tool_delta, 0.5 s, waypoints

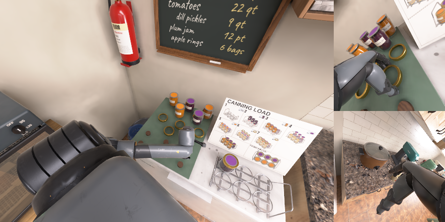R 626 297 -112, 2 100 1, 97 -2 25, 96, tips 17 -13 122, 29 106 123, 6 107 125, -18 107 121. L 134 715 397, -1 100 0, -28 -1 -96, 69, tips 17 -4 124, 27 -89 125, 6 -89 124, -13 -40 66. Base. Camera 740, 0 75 66, 100 0 0

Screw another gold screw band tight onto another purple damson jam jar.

R500499500 L499498484500500500482t501483500i499509500m500510500r500500495 B500500500
